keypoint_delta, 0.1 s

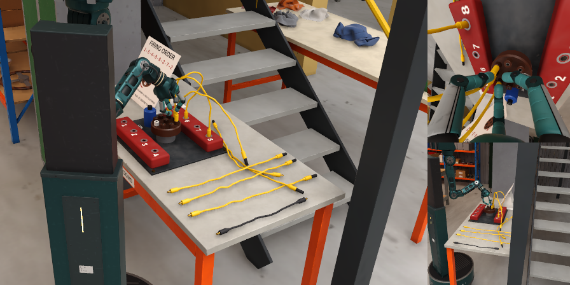R -112 929 1869, 20 93 32, -98 20 5, 18, tips 0 -19 150, 14 8 150, -15 9 151. Base. Camera 1952, 3 50 87, 100 -6 0

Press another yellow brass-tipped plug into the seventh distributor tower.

R502483486502505487483505489t500496502i506503502m495503501 B500500500
